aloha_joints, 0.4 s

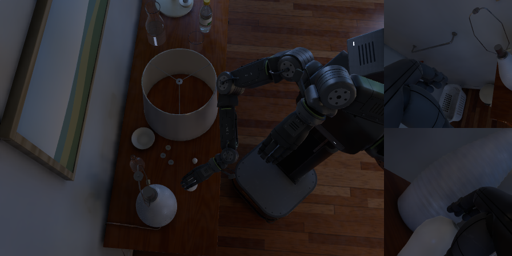R joints 22 37 -65 93 -37 -60 89, 536 -200 97, 49 -20 -85, 86 -4 51, 81, tips 12 -11 103, 18 86 105, 3 90 105, -10 90 102, -23 85 87. L joints 169 1 -123 71 -39 81 -127, 409 -45 761, 0 0 -100, -100 0 0, 81, tips 13 10 103, 18 -89 104, 3 -89 105, -11 -90 102, -24 -88 86. Torso joints 945. Camera 743 23 1554, -24 -27 -93, -76 65 1
[2.953, 0.015, -2.147, 1.243, -0.688, 1.412, -2.216, 1.00, 0.013, 0.010, 0.103, 0.018, -0.089, 0.104, 0.003, -0.089, 0.105, -0.011, -0.090, 0.102, -0.024, -0.088, 0.086, 0.392, 0.646, -1.126, 1.627, -0.645, -1.046, 1.545, 1.00, 0.012, -0.011, 0.103, 0.018, 0.086, 0.105, 0.003, 0.090, 0.105, -0.010, 0.090, 0.102, -0.023, 0.085, 0.087, 0.945]

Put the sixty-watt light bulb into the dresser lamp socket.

[2.953, 0.015, -2.147, 1.243, -0.688, 1.412, -2.216, 1.00, 0.013, 0.010, 0.103, 0.018, -0.089, 0.104, 0.003, -0.089, 0.105, -0.011, -0.090, 0.102, -0.024, -0.088, 0.086, 0.396, 0.617, -1.125, 1.544, -0.674, -1.000, 1.581, 1.00, 0.012, -0.010, 0.104, 0.018, 0.089, 0.104, 0.003, 0.090, 0.105, -0.010, 0.090, 0.102, -0.023, 0.088, 0.085, 0.945]
